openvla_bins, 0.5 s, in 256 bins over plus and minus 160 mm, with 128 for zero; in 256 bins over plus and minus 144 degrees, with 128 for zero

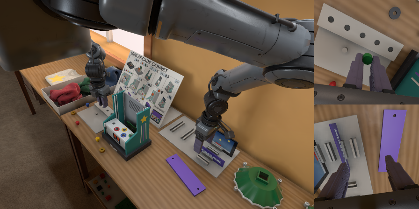R 183 159 782, -6 80 60, -72 39 -58, 67. L -281 -4 1030, 0 73 68, 87 34 -37, 17. Base. Camera 728, 6 -80 -60

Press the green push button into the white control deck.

128 128 128 128 128 128 183 136 149 39 126 156 149 0 128 128 128
